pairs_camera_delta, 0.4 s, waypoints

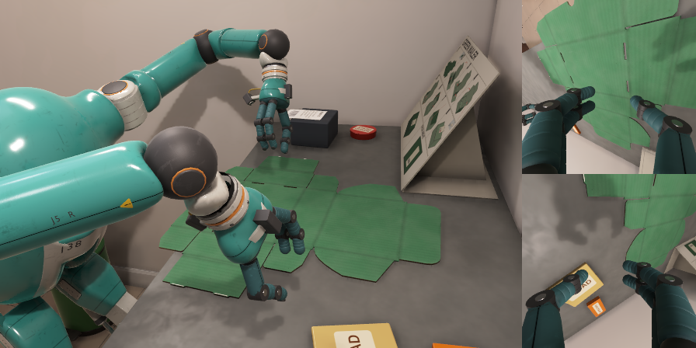R 33 123 572, 48 57 67, 26 -82 51, 49, tips 0 -39 146, 12 27 147, -12 27 147. L 34 -68 960, 1 99 -11, 54 8 84, 50, tips 0 39 146, 12 -28 147, -12 -28 147. Base. Camera 1321, -7 -89 -44

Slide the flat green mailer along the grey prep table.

R: position x=+0 y=+0 z=+0 grip=-14 thumb thumb_x=+0 thumb_y=+10 thumb_z=+0 index index_x=+0 index_y=-2 index_z=+0 middle middle_x=+0 middle_y=-2 middle_z=+0 | L: position x=+0 y=+0 z=+0 grip=-22 thumb thumb_x=+0 thumb_y=-18 thumb_z=-4 index index_x=+0 index_y=+12 index_z=-3 middle middle_x=+0 middle_y=+12 middle_z=-3 | base forward=-25 left=+3 turn_left=+2.4
